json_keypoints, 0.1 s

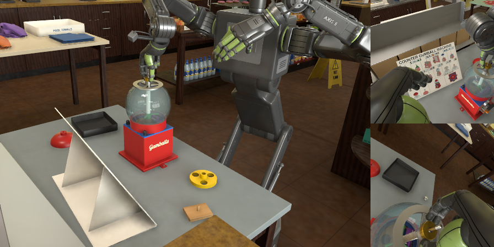R 435 -201 338, 0 1 -100, -42 -91 -1, 31, tips 15 24 124, 23 70 125, 6 70 126, -10 40 66, -21 39 60. L 416 128 489, -22 -46 -86, -90 43 0, 96, tips 15 12 123, 21 -106 124, 4 -106 125, -13 -107 122, -28 -104 102. Base. Camera 1319 616 722, -73 -53 -43, -60 80 5
{"right": {"points": [435.8, -202.2, 458.2, 446.0, -177.7, 338.4, 424.5, -223.9, 338.0], "thumb": [14.6, 23.8, 124.1], "index": [23.3, 69.6, 125.2], "middle": [6.2, 69.9, 125.8], "ring": [-10.0, 39.8, 66.2], "little": [-21.1, 38.6, 59.8]}, "left": {"points": [442.2, 183.2, 592.2, 363.6, 152.9, 489.0, 468.4, 103.4, 488.7], "thumb": [15.0, 12.0, 123.1], "index": [21.1, -105.7, 124.2], "middle": [4.0, -106.2, 125.3], "ring": [-12.6, -106.9, 121.5], "little": [-28.2, -104.4, 102.2]}, "base": [0.0, 0.0, 0.000]}

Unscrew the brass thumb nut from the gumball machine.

{"right": {"points": [436.0, -203.3, 459.5, 451.0, -181.2, 339.8, 421.8, -223.0, 339.3], "thumb": [14.7, 23.7, 124.1], "index": [23.3, 69.5, 125.2], "middle": [6.2, 69.7, 125.7], "ring": [-10.1, 39.9, 66.4], "little": [-21.1, 39.1, 59.5]}, "left": {"points": [442.3, 182.2, 592.4, 363.7, 152.1, 489.1, 468.5, 102.5, 488.8]}, "base": [-0.1, 0.1, 0.000]}
